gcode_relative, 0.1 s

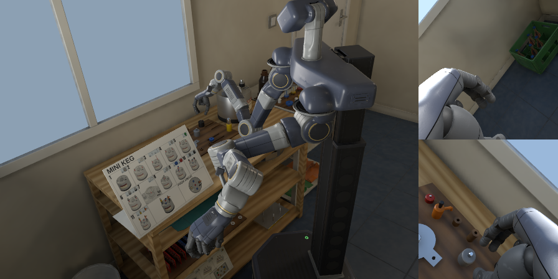R 444 -492 168, 10 7 -99, 87 -48 5, 30, tips 15 25 124, 24 69 125, 6 70 125, -10 40 66, -22 39 59. L 445 502 258, 0 0 -100, -95 -33 0, 45, tips 15 -17 124, 24 -76 126, 7 -77 125, -10 -40 66, -21 -39 60. Base. Camera 406 1125 979, 1 -85 -52, -100 4 -8

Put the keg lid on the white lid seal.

T1 G91 G1 X15.8 Y16.0 Z-9.0 A-1.1 B0.9 C3.7 S30.5
T2 G91 G1 X0.0 Y0.0 Z0.0 A0.0 B0.0 C0.0 S44.4
